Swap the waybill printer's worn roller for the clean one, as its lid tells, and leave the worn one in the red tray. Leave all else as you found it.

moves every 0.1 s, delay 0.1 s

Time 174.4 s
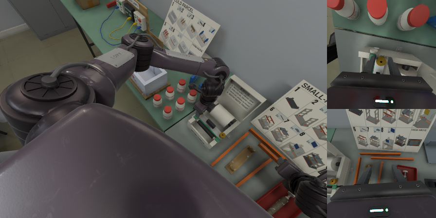C561 R619642273546577545570500428059e616558173 L551669342500600500566500575038e482575344

L499499499500443500500
L499499500500442500500e502502499
L498500499500442500500e502500500
L499499500501443500500e502500499
L499499499501443500500
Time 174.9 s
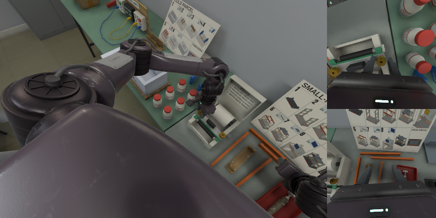C561 R619642273546577545570500428059e616558173 L551669342499600500461500592038e481578343

L499499500500442500500
L498500500500446499462e499508496
L499500500500467499500
L499499499500489500500
hold
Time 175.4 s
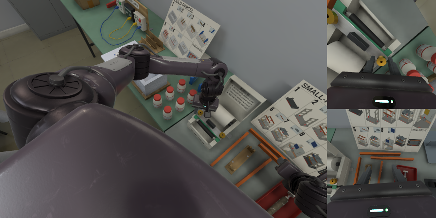C561 R619642273546577545570500428059e616559173 L551669342500600500403500522038e480581341

L499499500
hold
hold
hold
L499499500500504500500
L499499500500525500500
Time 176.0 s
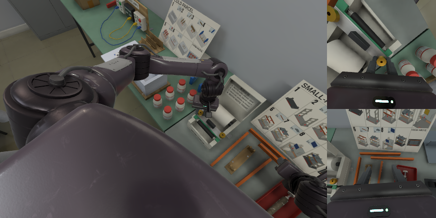C561 R619642273546577545570500428059e616559173 L551669342500600500402500522027e480581341

L499499500500547500500
L499499500500556500500
L499499500500557500500
L499499500500557500500e506487505
L499499500500558500500
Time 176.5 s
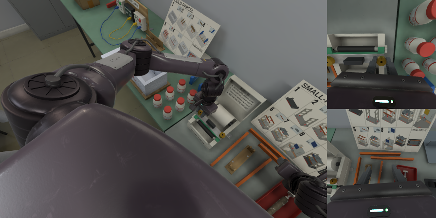C561 R619642273546577545570500428059e616559173 L551669342500600500458500591027e481578343

L499499500500558500500
L499499500500558500500
L499499500500558500500
L499499500500558500500e509485503
L499499500500558501500
